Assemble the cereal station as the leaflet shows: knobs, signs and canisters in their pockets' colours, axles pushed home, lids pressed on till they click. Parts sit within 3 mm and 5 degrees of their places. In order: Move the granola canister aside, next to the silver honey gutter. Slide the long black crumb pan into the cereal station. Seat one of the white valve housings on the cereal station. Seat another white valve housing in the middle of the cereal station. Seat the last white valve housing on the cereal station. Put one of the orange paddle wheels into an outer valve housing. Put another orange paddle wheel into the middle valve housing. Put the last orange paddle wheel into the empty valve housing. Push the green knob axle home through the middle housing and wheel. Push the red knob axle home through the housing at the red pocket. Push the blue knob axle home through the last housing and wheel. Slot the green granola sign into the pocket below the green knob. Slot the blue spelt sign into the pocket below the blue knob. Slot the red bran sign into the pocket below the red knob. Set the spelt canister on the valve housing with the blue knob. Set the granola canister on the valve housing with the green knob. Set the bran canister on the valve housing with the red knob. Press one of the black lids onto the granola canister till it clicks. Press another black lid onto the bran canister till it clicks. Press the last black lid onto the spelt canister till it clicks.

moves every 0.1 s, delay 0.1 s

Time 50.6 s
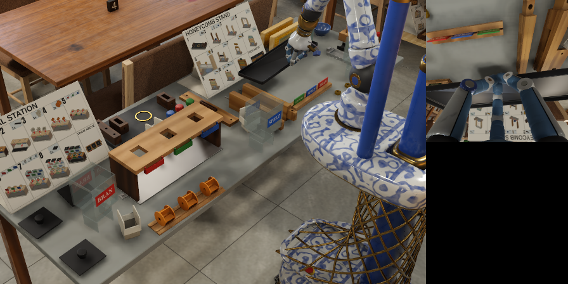C538 R580783732484596521402488482000t500495646i508501646m492506647e610663664

R468481447
R469483447
R468485445
R468487444
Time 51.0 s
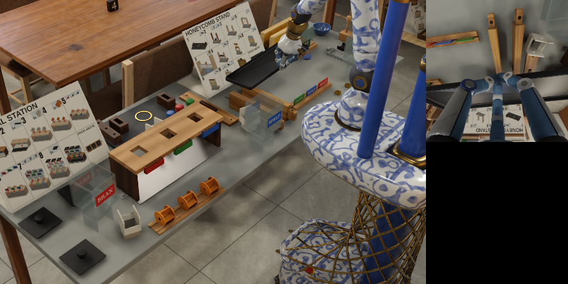C538 R567776709484597521402488482000t500495646i508501646m492506647e616658649

R468489444
R469490444
R469492443500499501500
R469493442
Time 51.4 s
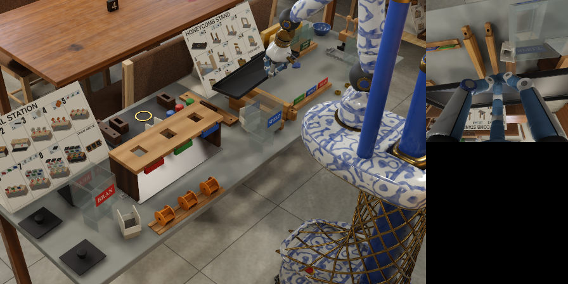C538 R554771685485597521402488482000t500495646i508501646m492506647e619657643

R469495442
R469497442499499501500
R469499442
R470500442499499502500
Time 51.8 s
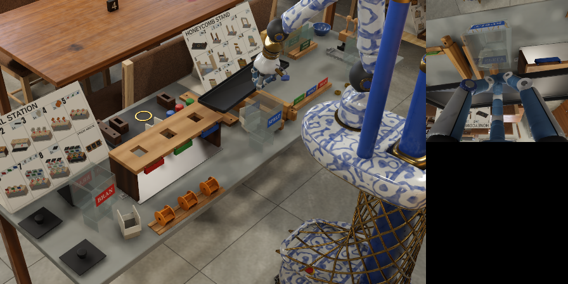C538 R542770661484597520402488481000t500495646i508501646m492506647e614658640

R470501441
R470502441
R471504441e470509483
R471505440e469511479
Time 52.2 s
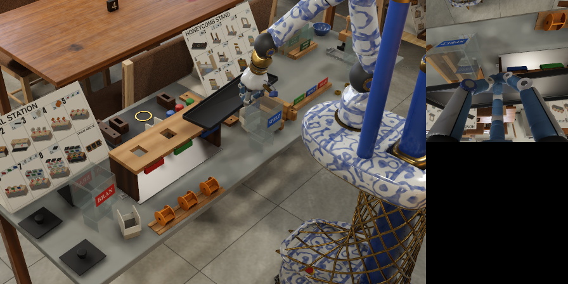C538 R530771636484597520403487481000t500495646i508501646m492506647e603661635

R472508440
R472513442
R474522447
R477531451
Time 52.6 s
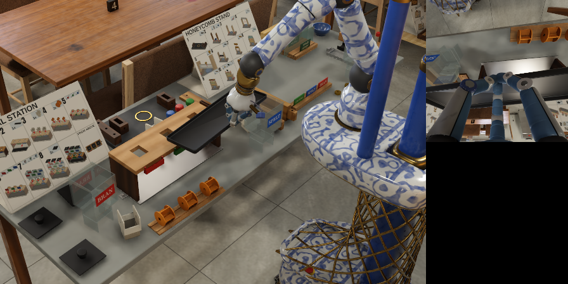C538 R519776612484597520403488481000t500495646i508501646m492506647e588669625

R482541461
R486547471
R491545482t500521486
R496540490
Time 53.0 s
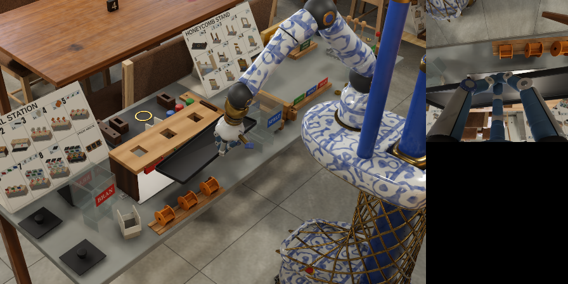C538 R512793597484597520403488481000t500495646i508501646m492506647e575681615

R499532496
R499523499
R500512500
hold
